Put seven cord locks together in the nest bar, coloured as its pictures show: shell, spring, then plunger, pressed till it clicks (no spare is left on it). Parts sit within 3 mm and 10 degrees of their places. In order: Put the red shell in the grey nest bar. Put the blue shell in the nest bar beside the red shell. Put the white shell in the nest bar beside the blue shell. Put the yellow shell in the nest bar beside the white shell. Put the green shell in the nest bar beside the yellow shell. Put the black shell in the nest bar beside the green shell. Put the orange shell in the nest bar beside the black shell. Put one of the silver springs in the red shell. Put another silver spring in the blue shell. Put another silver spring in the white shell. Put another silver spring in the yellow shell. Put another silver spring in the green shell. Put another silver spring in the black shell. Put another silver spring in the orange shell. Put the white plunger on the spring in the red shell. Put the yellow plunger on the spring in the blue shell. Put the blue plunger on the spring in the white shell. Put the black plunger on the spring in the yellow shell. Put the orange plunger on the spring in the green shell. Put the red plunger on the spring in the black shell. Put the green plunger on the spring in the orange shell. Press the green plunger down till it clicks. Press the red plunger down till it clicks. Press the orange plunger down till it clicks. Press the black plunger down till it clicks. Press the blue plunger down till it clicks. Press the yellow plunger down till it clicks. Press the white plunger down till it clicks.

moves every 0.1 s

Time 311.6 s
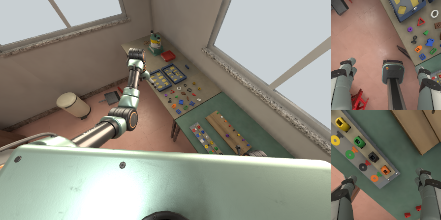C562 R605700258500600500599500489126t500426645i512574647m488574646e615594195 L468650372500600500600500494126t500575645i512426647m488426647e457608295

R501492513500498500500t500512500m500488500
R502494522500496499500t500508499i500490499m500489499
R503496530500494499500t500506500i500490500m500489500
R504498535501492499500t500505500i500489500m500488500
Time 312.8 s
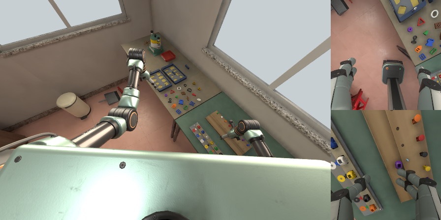C562 R611697299502600501597498523054t500458646i512531647m488528647e603617222 L468650372500600500600500494126t500575645i512426647m488426647e457608295

R505499539501489499500t500512500i500487500m500488500
R504499539501490499500t500512500i500494500m500495500
R504498538500490498500t500513500i500494500m500495500
R504498538500490498500t500513500
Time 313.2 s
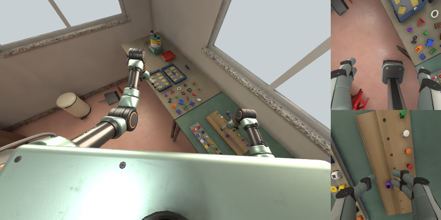C562 R613698314503600502593497536032t500470646i512520647m488519647e598621238 L468650372500600500600500494126t500575645i512426647m488426647e458608295

R504499538501490499500t500505499i500494499m500495499
R504499537501490499500t500518492i500483494m500484494
R504500534501492499500t500506498i500496499m500496499
R503501531501495499500t500517494i500489496m500489496
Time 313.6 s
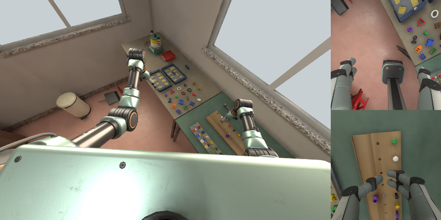C562 R616698331504600503586495550004t500487642i512509644m488508644e594620255 L468650372500600500600500494126t500575645i512426647m488426647e458608295

R503503524t500495504i500508503m500509503
R502504517500499499500
R501505511m500509503
R500504505
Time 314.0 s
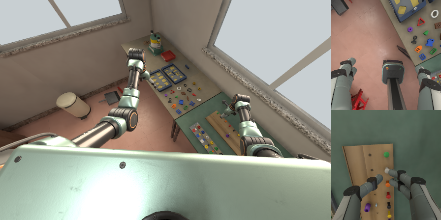C562 R617700339505600503585495552012t500485645i512514646m488514646e591617265 L468650372500600500600500494126t500575645i512426647m488426647e458608294

R499503502i500502500
R500502500
hold
hold
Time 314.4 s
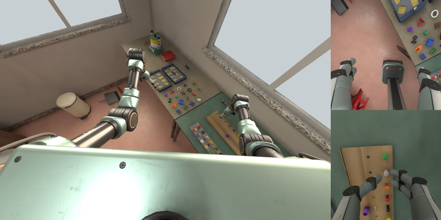C562 R617702341505600503585495552016t500483646i512517647m488516646e590617267 L468650372500600500600500494126t500575645i512426647m488426647e458608294

hold
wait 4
R499502499
R499507499
R499510499
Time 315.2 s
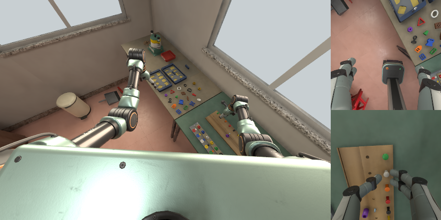C562 R617703340505600503585495552017t500483646i512517647m488516646e590616268 L468650372500600500600500494126t500575645i512426647m488426647e458608295

R499509499
R499506499
R499503499
hold
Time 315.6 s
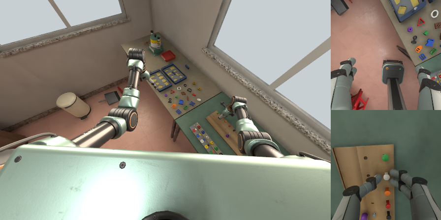C562 R617707340505600503585495552017t500483646i512517647m488516646e589616270 L468650372500600500600500494126t500575645i512426647m488426647e458608294

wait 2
Rt500505500i500495500m500495500
hold
Rt500505500i500495500m500495500
Rt500505500i500495500m500495500
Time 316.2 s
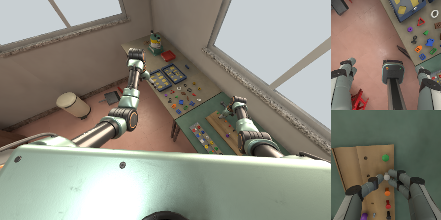C562 R617707340505600503585494552008t500487646i512513647m488512647e589616270 L468650372500600500600500494126t500575645i512426647m488426647e458608294

Rt500505500i500495500m500495500
Rt500500499i500498500m500498500
Rt500501499i500499499m500499499
hold
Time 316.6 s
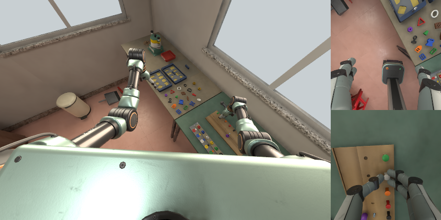C562 R617707341505600503585494552005t500488646i512511647m488510647e589616270 L468650372500600500600500494126t500575645i512426647m488426647e458608295

Ri500500499m500500499
hold
R499497499
R499494499
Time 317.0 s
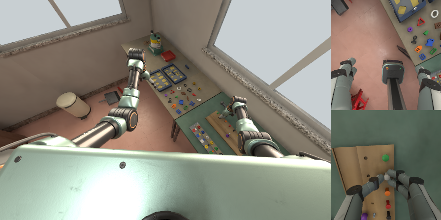C562 R617706341505600503585494552006t500488646i512511646m488511646e589616270 L468650372500600500600500494126t500575645i512426647m488426647e458608294

R499489499
R499485498
R493481495
R483479491
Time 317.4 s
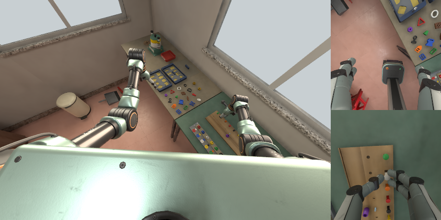C562 R616701340505600503585494552006t500488646i512511646m488511646e590617266 L468650372500600500600500494126t500575645i512426647m488426647e458608294

R470483486
R458491481500501500500
R449497478
R448499478500501500500
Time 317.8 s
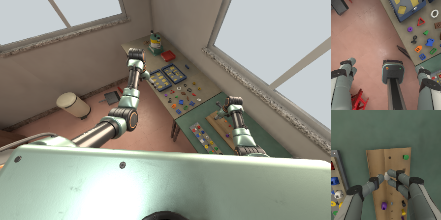C562 R604697335505600503586494551006t500488646i512511646m488511646e584624254 L468650372500600500600500494126t500575645i512426647m488426647e457608295

R447499477500501501500
R448499477
R450500478500501500500
R456500481
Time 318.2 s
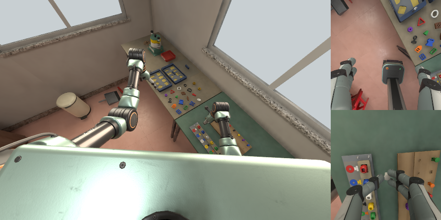C562 R579697325505600503586494550006t500488646i512511646m488511646e570629244 L468650372500600500600500494126t500575645i512426647m488426647e458608295

R465501485500501500500
R475502489
R485503492
R492502496
